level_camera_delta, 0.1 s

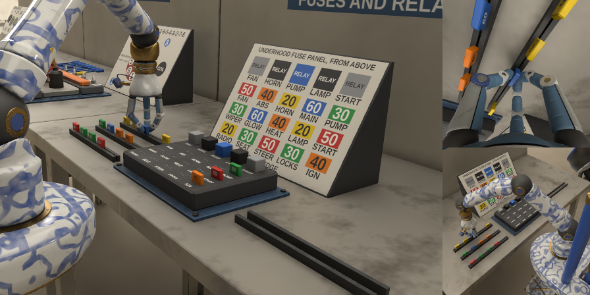R -192 349 1294, 1 100 0, 80 0 59, 4, tips 0 -13 146, 6 6 143, -6 6 144. Base. Camera 1258, 1 29 96, 100 -3 0

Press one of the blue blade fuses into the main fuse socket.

R500497500500500500496t500516491i488490491m512489490
